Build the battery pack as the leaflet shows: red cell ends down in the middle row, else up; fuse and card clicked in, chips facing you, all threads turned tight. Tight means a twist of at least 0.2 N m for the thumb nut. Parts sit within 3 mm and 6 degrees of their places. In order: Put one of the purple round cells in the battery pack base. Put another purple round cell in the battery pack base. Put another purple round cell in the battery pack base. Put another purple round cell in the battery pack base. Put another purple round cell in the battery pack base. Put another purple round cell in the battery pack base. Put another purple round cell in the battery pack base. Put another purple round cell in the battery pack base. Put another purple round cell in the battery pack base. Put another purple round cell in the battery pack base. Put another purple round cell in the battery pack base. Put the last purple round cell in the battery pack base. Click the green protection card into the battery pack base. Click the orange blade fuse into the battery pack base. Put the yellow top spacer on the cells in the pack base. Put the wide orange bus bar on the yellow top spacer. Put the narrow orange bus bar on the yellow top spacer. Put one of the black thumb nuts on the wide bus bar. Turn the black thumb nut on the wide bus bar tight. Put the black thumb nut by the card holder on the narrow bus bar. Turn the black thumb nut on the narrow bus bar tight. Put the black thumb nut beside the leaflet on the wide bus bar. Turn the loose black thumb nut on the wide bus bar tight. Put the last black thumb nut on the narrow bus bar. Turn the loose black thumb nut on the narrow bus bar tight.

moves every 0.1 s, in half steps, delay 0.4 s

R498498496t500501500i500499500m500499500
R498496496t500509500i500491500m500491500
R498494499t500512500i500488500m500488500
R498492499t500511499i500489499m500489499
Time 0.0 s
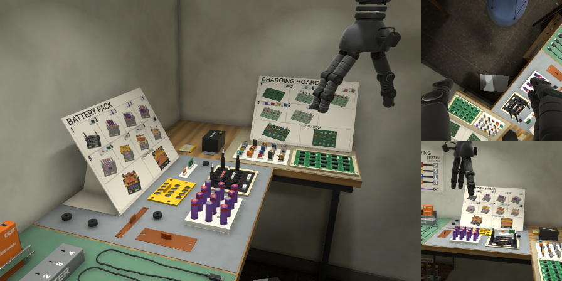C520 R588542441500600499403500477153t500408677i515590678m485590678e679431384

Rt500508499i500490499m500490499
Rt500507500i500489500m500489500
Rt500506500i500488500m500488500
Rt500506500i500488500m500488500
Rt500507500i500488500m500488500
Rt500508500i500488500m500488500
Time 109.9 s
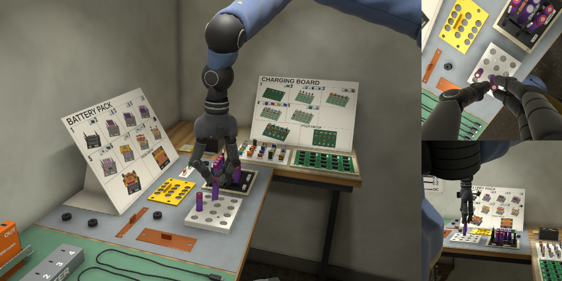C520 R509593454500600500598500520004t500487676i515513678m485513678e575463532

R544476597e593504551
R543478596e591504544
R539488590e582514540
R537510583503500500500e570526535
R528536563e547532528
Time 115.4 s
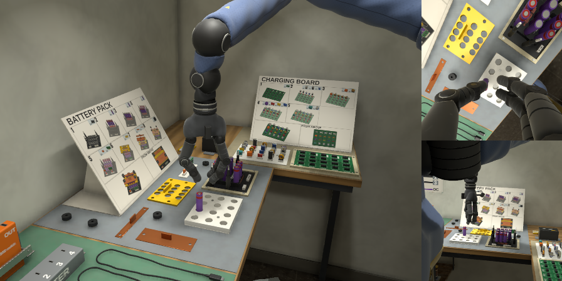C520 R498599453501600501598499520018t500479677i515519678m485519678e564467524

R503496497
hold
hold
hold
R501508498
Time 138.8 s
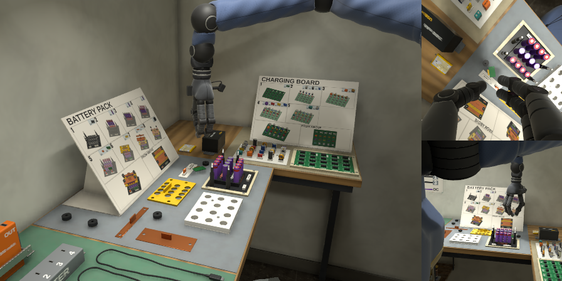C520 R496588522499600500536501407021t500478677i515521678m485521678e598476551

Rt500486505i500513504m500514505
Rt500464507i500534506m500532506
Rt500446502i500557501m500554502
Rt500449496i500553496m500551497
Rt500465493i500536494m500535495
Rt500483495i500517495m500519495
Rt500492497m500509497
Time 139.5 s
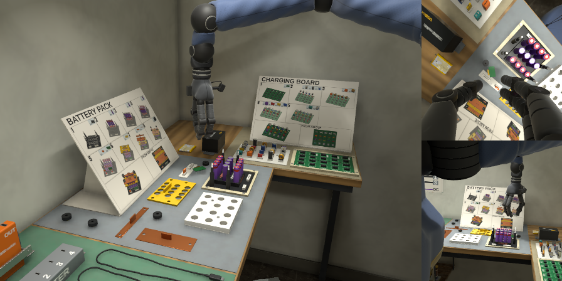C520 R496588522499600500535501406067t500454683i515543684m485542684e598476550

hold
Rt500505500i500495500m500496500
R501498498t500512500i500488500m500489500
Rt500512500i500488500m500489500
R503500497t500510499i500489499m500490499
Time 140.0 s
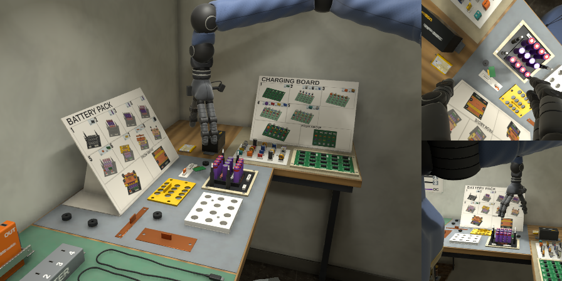C520 R496589522499600500535501406153t500409677i515590678m485589678e598476550

R503500497t500507500i500489500m500490500
R503500497t500506500i500488500m500489500
R501502498503500500500t500506500i500488500m500489500
R500504497t500506500i500488500m500489500
R501504496t500507500i500488500m500489500
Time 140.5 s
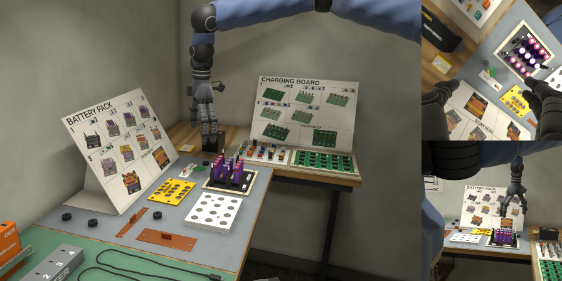C520 R496589522499600500535501406129t500423677i515574678m485575678e598476551

R503506497502500501500t500508500i500488500m500489500
R501508498t500509500i500488499m500489500
R501508498502500501500t500509500i500488494m500489498
R500508497t500509499i500488488m500488492
R501510496t500509500i500487484m500488487
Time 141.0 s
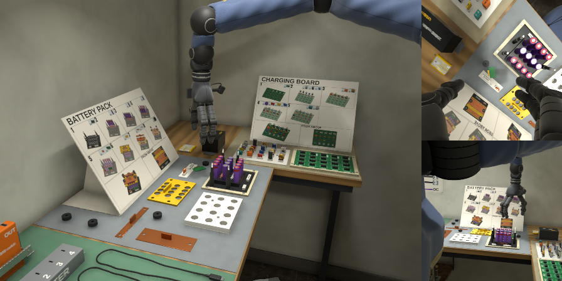C520 R496590522500600501535502406105t500432677i515558678m485560678e597476550

R503512497502500501500t500509500i500489488m500488484
R503514497t500512493i500497494m500489490
R501514498t500512488i500498498m500496495
R501516498t500512484i500498499m500497498
R501516498t500511489i500499500e490508497
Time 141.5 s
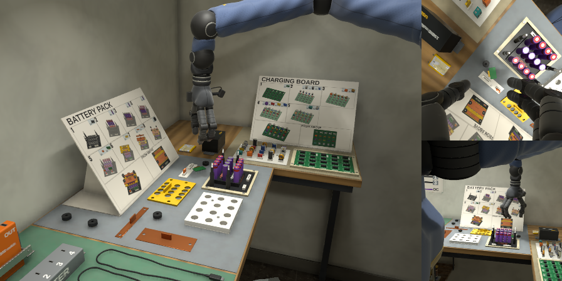C520 R496594522499600502535503406068t500447677i515535664m485539668e597478551

R503516497t500507500i500496499m500495499
R501514496502500501500t500496504i500499500m500499500
R503516497t500499497
R500516497t500501495
R501516498t500504495
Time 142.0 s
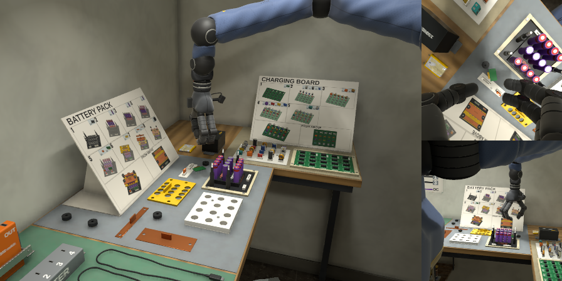C520 R496599523499600503535503407043t500466660i515531660m485531660e596480551

R501516498t500499500
R501516498t500502500
R500516497
R501514496
R503514497
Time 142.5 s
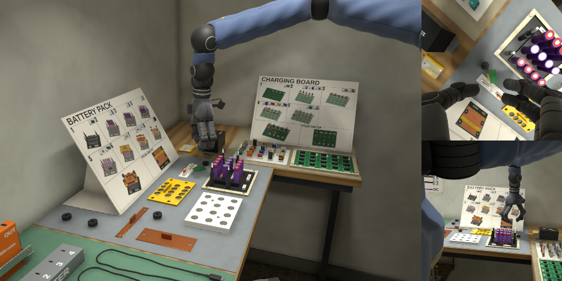C520 R496604523498600504535504407041t500467659i515530660m485530660e595483551

R501512498
R501512498
R501512498
R501510498
R500508497
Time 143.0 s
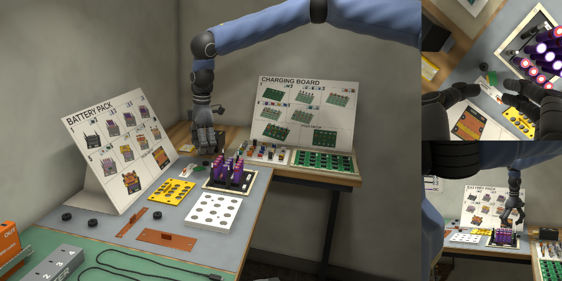C520 R496609522498600503535504407039t500468659i515530660m485530660e594485551

R500508497
R501508498
R503506497e493502496
R503506497
R501504498
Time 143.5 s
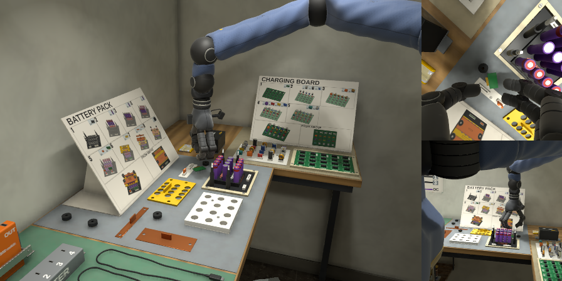C520 R496613522498600504535504407039t500468659i515530660m485530660e593487551

R501504498
R501502498
R503502497
R503502497
hold
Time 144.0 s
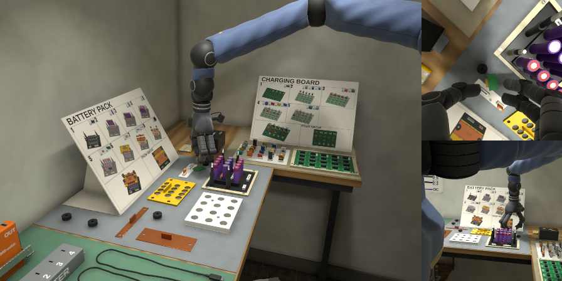C520 R496615523498600504535504407039t500468659i515530660m485530660e593487550

hold
R500498497
hold
R501498498
hold
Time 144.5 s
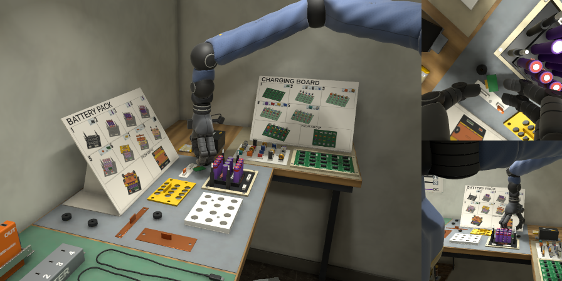C520 R496617522498600504535504407039t500468659i515530660m485530660e593488551

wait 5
R500504497
R500512497
R500522497
R500524497501502498500
R503520497
R503514497500500500500
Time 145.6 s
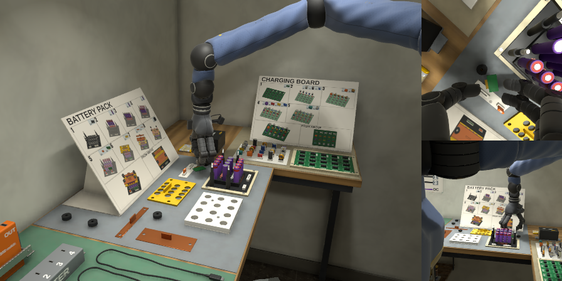C520 R496618522498600503535504407039t500468659i515530660m485530660e592489550

hold
hold
hold
hold
hold
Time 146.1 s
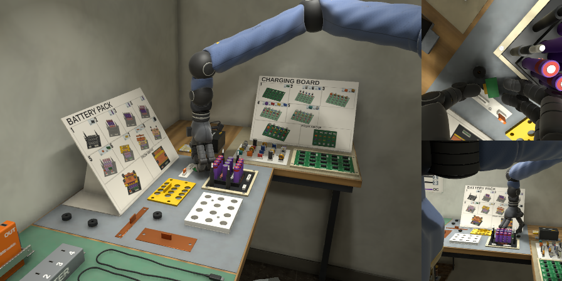C520 R496624522499600504535504406039t500468659i515530660m485530660e591492550

R501498498
R501500498
R501502498
R500502497
R500502497
R501502496
R503502497
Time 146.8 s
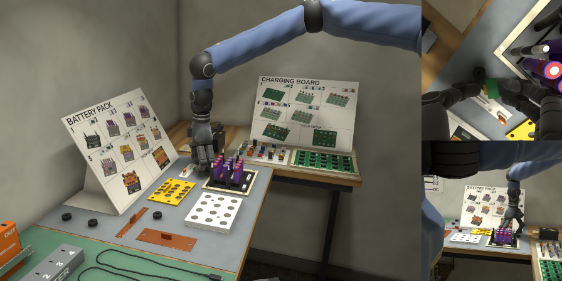C520 R496624523499600504535504406039t500468659i515530660m485530660e591492550

R501502498
R501504498
R501496498
hold
hold
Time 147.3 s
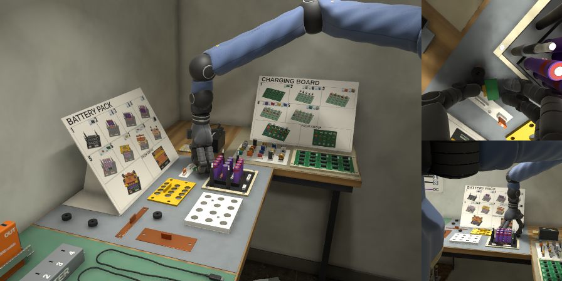C520 R496625522499600504535504406039t500469658i515530660m485530660e590493550

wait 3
Rt500505500i500495500m500495500
hold
hold
Rt500503500i500495500m500495500
Ri500495500m500495500
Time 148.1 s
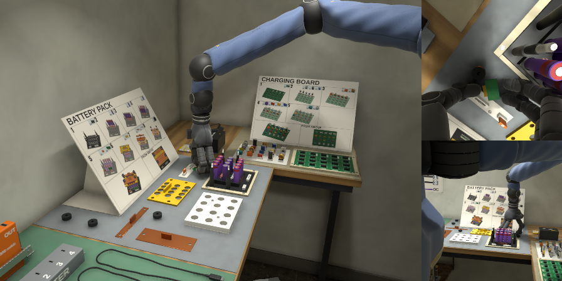C520 R496625523499600504535504406039t500469659i515530660m485530660e590493550

Rt500503500
Rt500503500i500495500m500495500
R503498497t500499500i500496500m500501500
Ri500495501
R501500498i500495501
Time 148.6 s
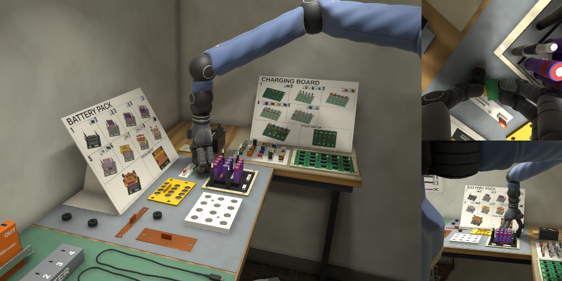C520 R496625523499600504535504406025t500474659i515522660m485522660e590493550

Ri500495500
Rt500503500i500500499m500498500
Rt500505498i500499498m500497499
hold
Rt500504499i500497499m500497499
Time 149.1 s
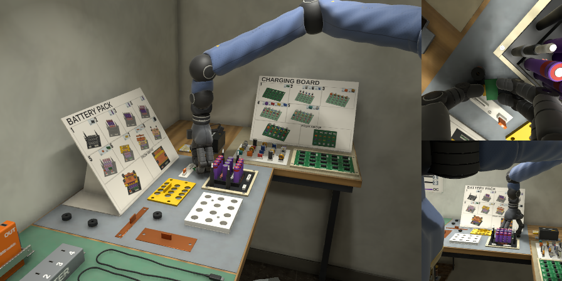C520 R496625522499600504535504406023t500474659i515516661m485523660e590493550

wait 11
R501492498
R503488497
R501484496
R500482497
R501478498
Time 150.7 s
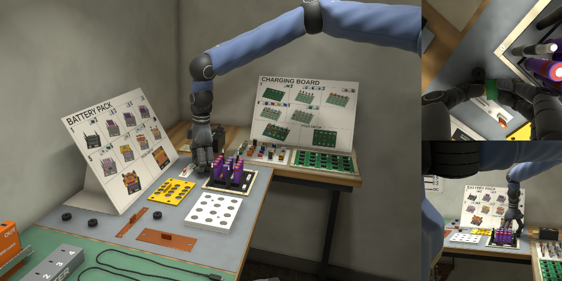C520 R496625523499600504535504406022t500475659i515517660m485521660e590493550

R501478498
R501478498
R503480497
R503480497
R501480498
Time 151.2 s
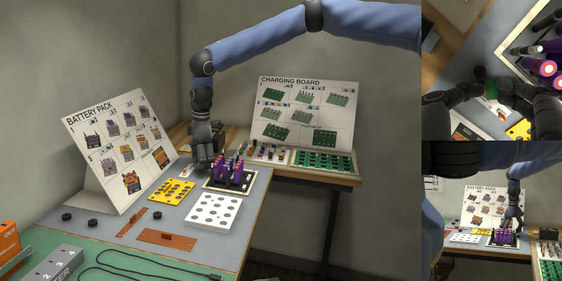C520 R496621523499600504535504406021t500475659i515517660m485521660e591491550

R501482498
R501484498
hold
hold
R501496496
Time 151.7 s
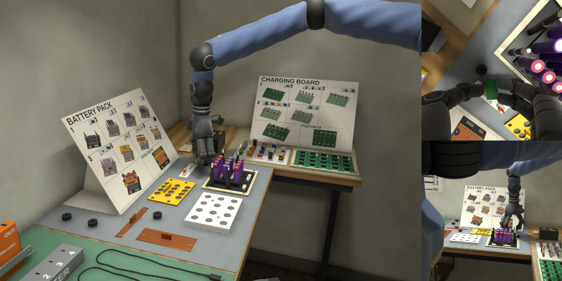C520 R496617523499600504535504406021t500475659i515517660m485521660e592489551

hold
hold
R501496498
hold
hold
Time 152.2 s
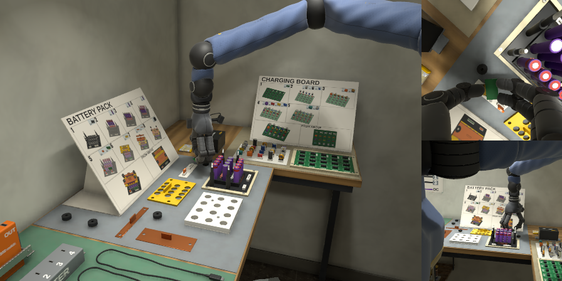C520 R496616523499600504535504406021t500475659i515517660m485521660e592489551

R501480496500498500500
R501460490500496500500
R495446472500486500500e494472492
R490446453498476499500e482470485
R484460435498468499500e473474480
R483482426498462499500
R482496425498460499500
R483502423498460499500
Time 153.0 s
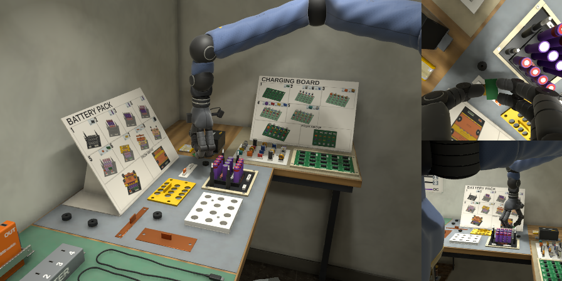C520 R495608519498600503542503409021t500475659i515517660m485521660e592483549

R488506424498460499500
R493508424498458499500
R503510427498456499500e467498477
R512510429500456500500e474494481
R525508435500454500500e483494486
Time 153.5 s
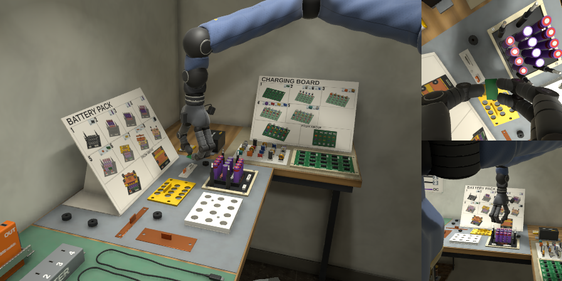C520 R490605500499600501570502429021t500475659i515517660m485521660e582481542

R536510439498454499500
R548508446498456499500
R555508452500456500500
R562508460500458500500
R566510464498460499500
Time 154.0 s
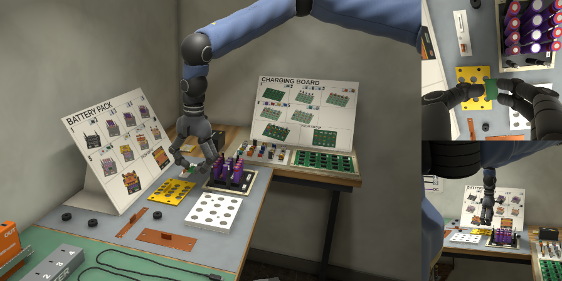C520 R492608483500600501591501459021t500475659i515517660m485521660e576479538

R569510464498462499500e517498511
R568508466500462500500
R568508468500462500500
R564512470498464499500
R546516479500474497500
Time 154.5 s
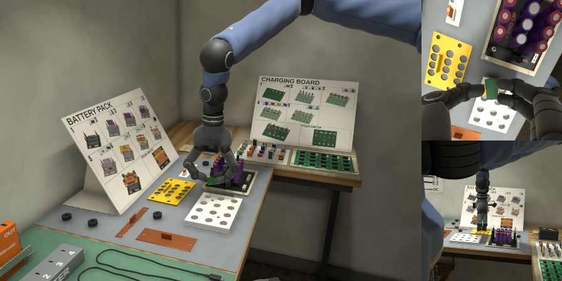C520 R509612471500600500600500502021t500475659i515517660m485521660e579478540

R527516486501486498500
R509510492
R504502495
hold
hold
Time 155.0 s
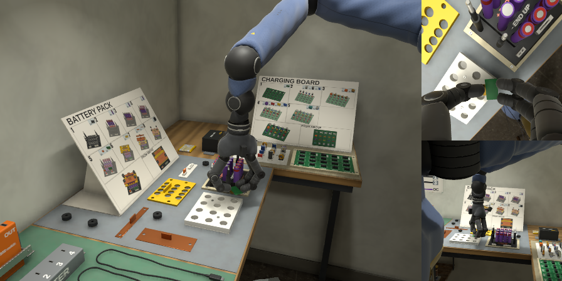C520 R524615464500600500595500531021t500475659i515517660m485521660e580479541

hold
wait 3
R501500498
R501504498
R501506498
R500506497
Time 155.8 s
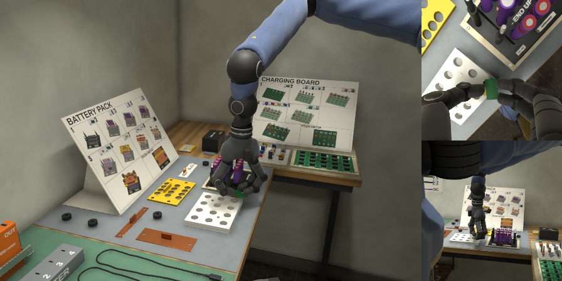C520 R525616464500600500595500532021t500475659i515517660m485521660e580480541

R500506497e500504503
R501508498e502504504
R501508498e500508503
R501508498e500508503
R501506498
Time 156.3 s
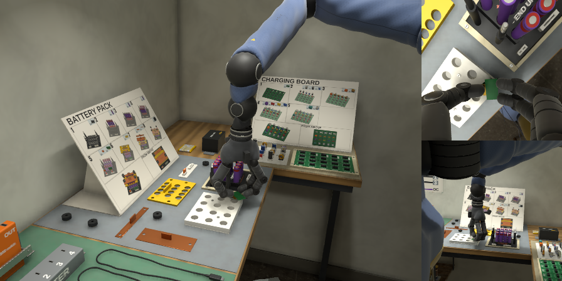C520 R525619464500600500595500532021t500475659i515517660m485521660e579481541

R501506498
R501506498
R501506498
R501498498
hold
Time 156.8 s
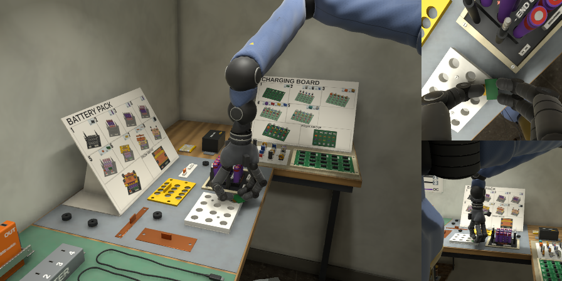C520 R525621464500600500595500532021t500475659i515517660m485521660e579482541

hold
hold
hold
hold
R503498497i500498499m500498499
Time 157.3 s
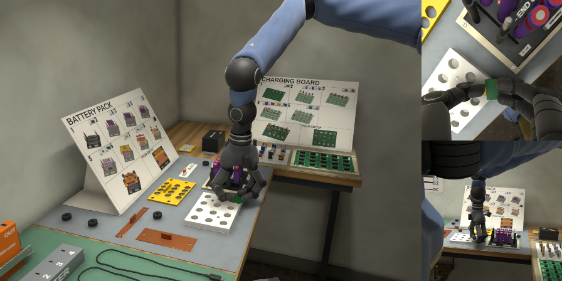C520 R524621464500600500595500532021t500475659i515517660m485521660e579482541

Rt500500499i500503500m500502500
Rt500494501i500510500m500507500
Rt500492500i500512500m500509500
Rt500492500i500511500
Ri500506500
Rt500499500
hold
Rt500501500
hold
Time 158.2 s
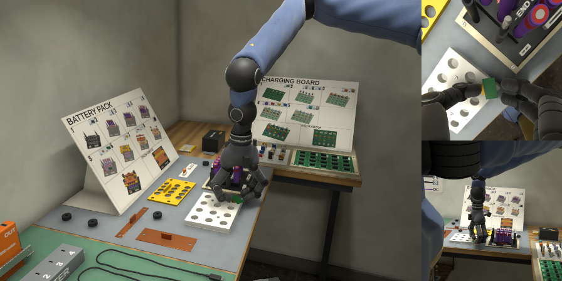C520 R525621464500600500595500532039t500468659i515529660m485530660e579482541

hold
hold
R501496498
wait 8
R500494497
R500480497
R503466497
R503462497
R501466498
R500480497
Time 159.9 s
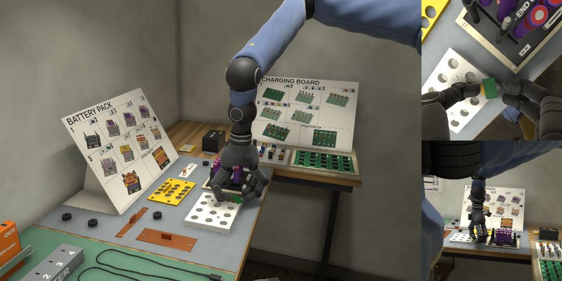C520 R524621464500600500595500532040t500468659i515530660m485530660e579481541

hold
hold
R501496498
hold
hold
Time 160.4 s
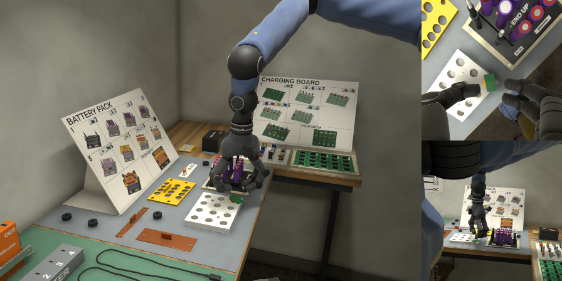C520 R525614464500600500595500532040t500468659i515530660m485530660e581478541

hold
R503486497500506500500
R503472497500516500500
R501462498500534500500e513482503
R501462498500552500500
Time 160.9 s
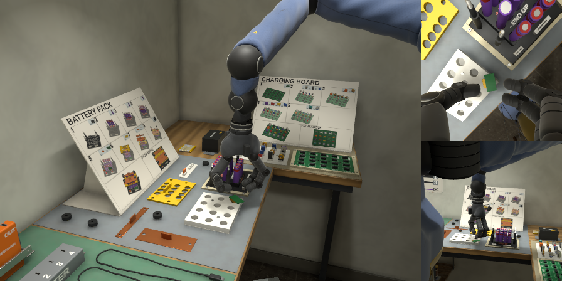C520 R525614464500600500595500532040t500468659i515530660m485530660e581478541

R501462498500562500500
R501464498500564500500
R501462498500566500500e515490507
R503464497498566499500e515490507
R503464497498566499500e513490506
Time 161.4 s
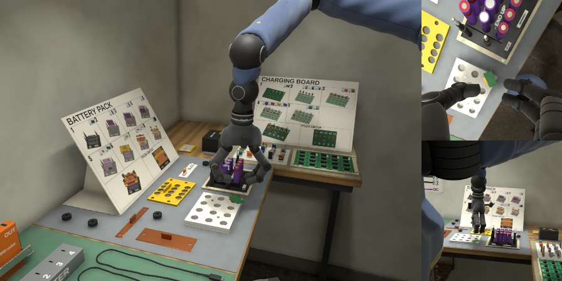C520 R525605464500600500600500497040t500468659i515530660m485530660e584474542

R503464500500566500500
R503464500500564500500
R503464497500564500500
R501466498501560498500e509490502
R501470498498554499500e510488501
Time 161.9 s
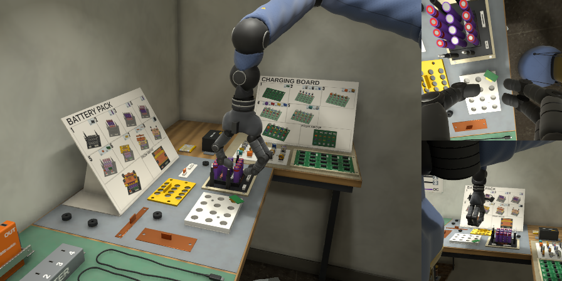C520 R525596465500600500580500440040t500468659i515530660m485530660e588471544

R501476498498540499500e509494502
R501484498500524500500
R501492498500510500500
hold
hold
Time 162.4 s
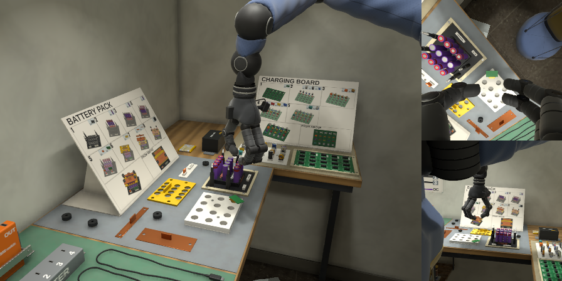C520 R525588465500600499540500408040t500468659i515530660m485530660e590468544

hold
R501498496
hold
R501500496
hold
R503498497
hold
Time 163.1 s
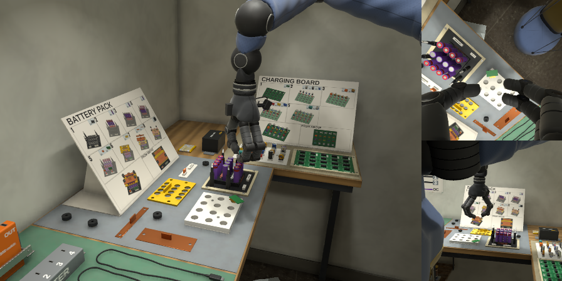C520 R525588465500600499536499407040t500468659i515530660m485530660e590468544

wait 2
Rt500493507i500507507m500507507
Rt500478516i500526517m500526517
Rt500459519i500546518m500546518
Rt500451511i500549510m500550510
Ri500533501
Rt500481497i500515498
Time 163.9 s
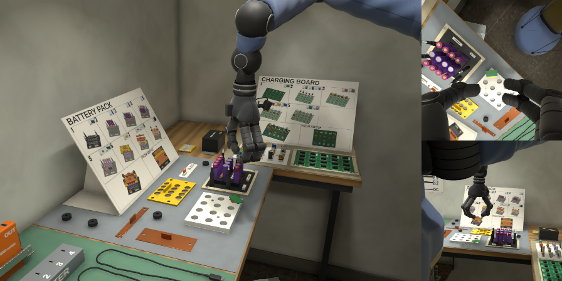C520 R525588464500600499536499407043t500466660i515532662m485532662e590469544

Rm500504499
Rt500497499
Rt500504500i500496500m500496500
Rt500513500i500488500m500488500
Rt500512500
